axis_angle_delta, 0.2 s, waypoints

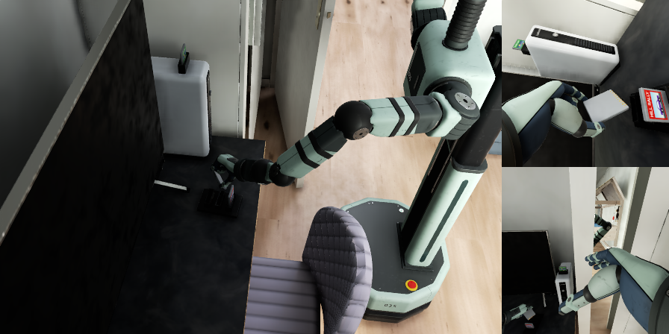R 405 -114 669, 45 66 -60, 88 -44 18, 81, tips 13 -10 103, 18 89 104, 3 90 105, -11 90 102. L 676 263 152, 54 5 -84, -52 80 -28, 32, tips 14 -9 105, 13 -69 105, 5 -38 53, -8 -36 47. Camera 518 1191 1234, 4 -67 -74, -99 -10 3

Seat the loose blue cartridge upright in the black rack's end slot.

right position: 0.0 -0.1 0.0; rotation: 0.12 -0.97 0.19 0.1
left position: 0.5 -0.6 -0.4; rotation: 0.45 -0.50 -0.74 17.9; gripper: 1.7; thumb: 0.1 -1.2 -0.1; index: 0.1 1.2 -0.1; middle: 0.0 0.0 0.0; ring: 0.0 0.1 0.0
